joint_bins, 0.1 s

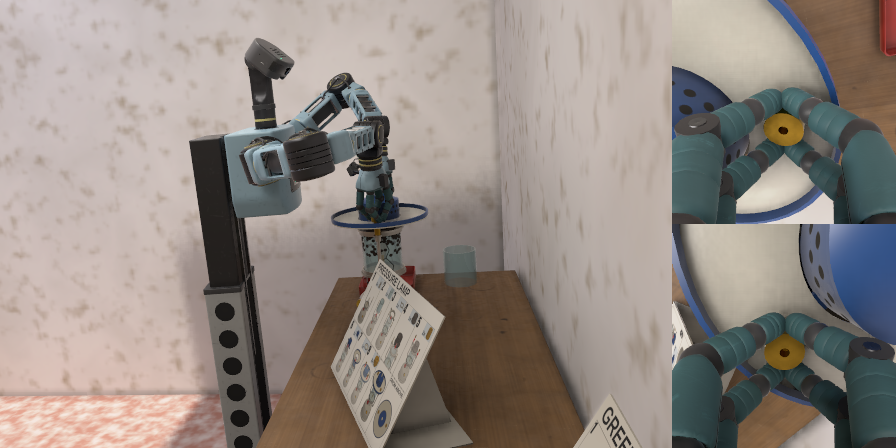R joints 103 64 -93 136 -78 82 -150, 340 -152 1088, 1 18 -98, 74 66 13, 0, tips 19 -6 131, 19 8 131, -19 7 131, -19 -6 131. L joints 132 30 -123 123 -58 56 142, 358 45 1087, -2 -18 -98, 38 91 -17, 0, tips 19 5 132, 19 -8 131, -19 -6 131, -19 8 131. Torso joints 774. Base. Camera 342 -1699 1414, -7 97 -21, 99 5 -9

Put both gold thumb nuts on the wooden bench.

131 128 128 127 131 129 126 1 128 128 128 128 128 128 128 128 128 128 128 128 129 129 129 128 129 129 130 0 128 128 128 128 128 128 128 128 128 128 128 128 128 128 128 128
